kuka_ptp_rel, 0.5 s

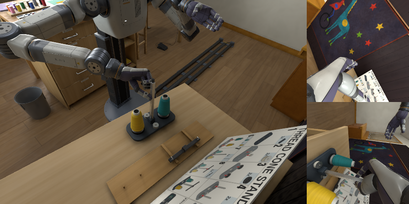R joints 26 85 -36 120 83 -19 -67, 547 -323 163, 82 -12 -56, 17 98 5, 0, tips 9 39 122, 16 58 125, 7 45 63, -10 43 56, -22 42 51. L joints 46 20 -40 134 2 -85 140, 542 24 349, 62 -78 -2, -76 -61 22, 96, tips 15 12 123, 21 -106 124, 4 -106 125, -13 -107 122, -28 -104 102. Torso joints 661. Base. Camera 837 -660 601, -44 53 -73, 76 65 2

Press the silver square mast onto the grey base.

R: PTP_REL {A1 -0.07, A2 0.06, A3 0.06, A4 0.10, A5 -0.45, A6 0.45, A7 0.38}
R: GRIP(0.5)
L: PTP_REL {A1 -0.05, A2 0.10, A3 0.11, A4 -0.05, A5 0.12, A6 0.14, A7 0.00}
